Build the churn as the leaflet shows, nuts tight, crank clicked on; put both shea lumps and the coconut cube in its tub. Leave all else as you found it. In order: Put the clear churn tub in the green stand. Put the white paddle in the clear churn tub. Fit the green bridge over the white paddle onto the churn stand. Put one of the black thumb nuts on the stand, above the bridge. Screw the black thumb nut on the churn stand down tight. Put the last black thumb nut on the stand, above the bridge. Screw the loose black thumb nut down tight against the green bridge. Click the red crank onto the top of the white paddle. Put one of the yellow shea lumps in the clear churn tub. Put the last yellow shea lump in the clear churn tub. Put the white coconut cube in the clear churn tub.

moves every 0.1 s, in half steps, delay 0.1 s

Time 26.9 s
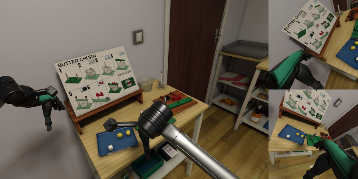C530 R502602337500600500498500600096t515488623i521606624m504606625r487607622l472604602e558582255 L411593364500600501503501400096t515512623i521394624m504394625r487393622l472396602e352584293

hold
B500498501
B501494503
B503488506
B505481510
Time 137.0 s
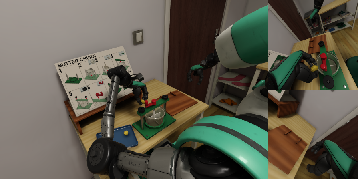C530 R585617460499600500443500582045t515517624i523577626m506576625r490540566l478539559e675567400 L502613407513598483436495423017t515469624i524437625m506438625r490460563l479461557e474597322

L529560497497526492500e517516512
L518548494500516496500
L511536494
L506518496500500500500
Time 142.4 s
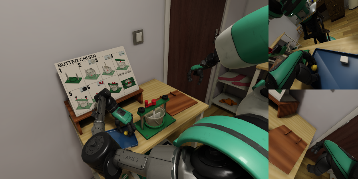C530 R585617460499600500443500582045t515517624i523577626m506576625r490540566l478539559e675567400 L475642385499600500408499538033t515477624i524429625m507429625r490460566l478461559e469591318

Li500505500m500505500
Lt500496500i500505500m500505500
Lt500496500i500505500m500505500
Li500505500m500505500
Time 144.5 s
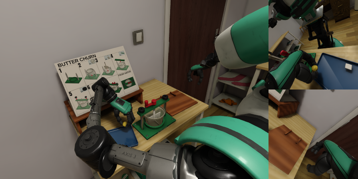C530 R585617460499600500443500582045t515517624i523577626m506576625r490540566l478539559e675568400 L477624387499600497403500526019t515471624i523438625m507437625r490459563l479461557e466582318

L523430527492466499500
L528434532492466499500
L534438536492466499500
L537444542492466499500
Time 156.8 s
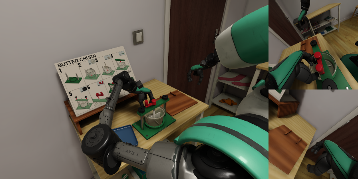C530 R585618460499600500443500582045t515517624i523577626m506576625r490540566l478539559e675567400 L501615409510598484425498434028t515475624i524432626m506431626r490460566l479461559e469584321

L435426516515500511500e490460498
L430424516515500511500
L430428516515500511500
L435434516515500511500
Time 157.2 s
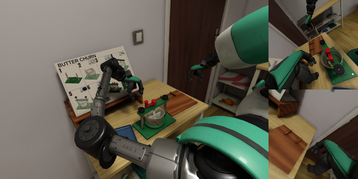C530 R585617460499600500443500582045t515517624i523577626m506576625r490540566l478539559e675568400 L488601412504600495425499434028t515475624i524432626m506431626r490460566l479461559e467575321

L442446512511500509500
L457458510507500505500
L473474508
L487488505
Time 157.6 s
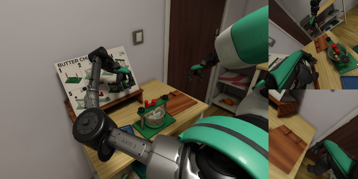C530 R585617460499600500443500582045t515517624i523577626m506576625r490540566l478539559e675567400 L478592414500600500425500434028t515475624i524432626m506431626r490460566l479461559e468570323

L496496500
hold
hold
hold
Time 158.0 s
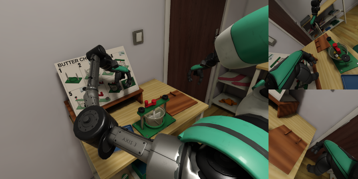C530 R585617460499600500443500582045t515517624i523577626m506576625r490540566l478539559e675568400 L477591414500600500425500434028t515475624i524432626m506431626r490460566l479461559e468570324

hold
hold
hold
hold
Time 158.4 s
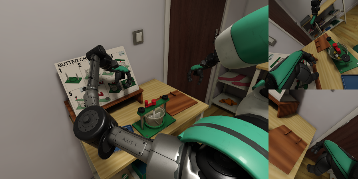C530 R585617460499600500443500582045t515517624i523577626m506576625r490540566l478539559e675567400 L477591414500600500425500434028t515475624i524432626m506431626r490460566l479461559e468570324

hold
hold
hold
hold
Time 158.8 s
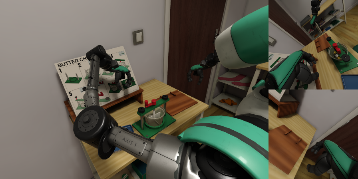C530 R585617460499600500443500582045t515517624i523577626m506576625r490540566l478539559e675567400 L477591414500600500425500434028t515475624i524432626m506431626r490460566l479461559e468570324

done
